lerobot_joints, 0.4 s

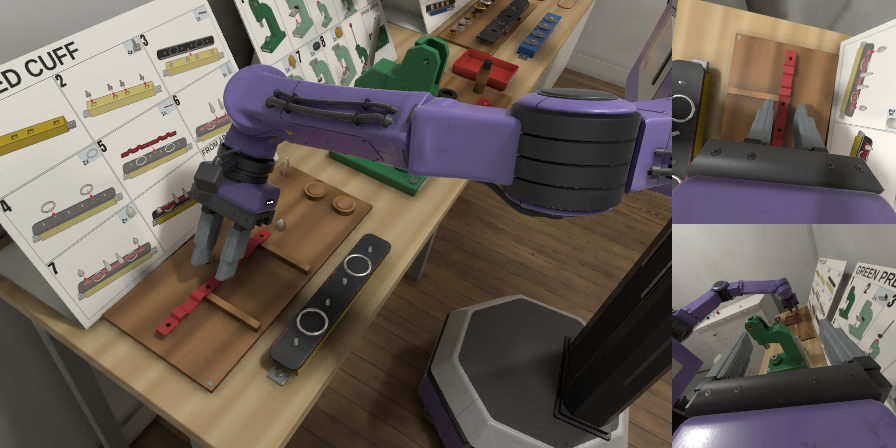R joints 126 39 35 88 61 -73 96, 563 -84 276, 2 100 -7, 98 -3 -22, 94. L joints 108 56 52 77 48 93 79, 576 514 57, 6 49 -87, 99 -13 -1, 30. Torso joints 686. Camera 303 858 574, 23 -67 -71, -91 -41 10
{"right_j1.pos": 125.9, "right_j2.pos": 39.0, "right_j3.pos": 35.4, "right_j4.pos": 87.9, "right_j5.pos": 61.3, "right_j6.pos": -72.9, "right_j7.pos": 96.0, "right_grip.pos": 100, "left_j1.pos": 108.2, "left_j2.pos": 55.5, "left_j3.pos": 52.3, "left_j4.pos": 77.4, "left_j5.pos": 48.0, "left_j6.pos": 92.8, "left_j7.pos": 79.1, "left_grip.pos": 32, "t1.pos": 686.1}

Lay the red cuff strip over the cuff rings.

{"right_j1.pos": 125.9, "right_j2.pos": 39.0, "right_j3.pos": 35.4, "right_j4.pos": 87.9, "right_j5.pos": 61.3, "right_j6.pos": -72.9, "right_j7.pos": 96.0, "right_grip.pos": 100, "left_j1.pos": 105.9, "left_j2.pos": 55.3, "left_j3.pos": 52.6, "left_j4.pos": 77.1, "left_j5.pos": 47.9, "left_j6.pos": 90.4, "left_j7.pos": 81.4, "left_grip.pos": 29, "t1.pos": 686.1}
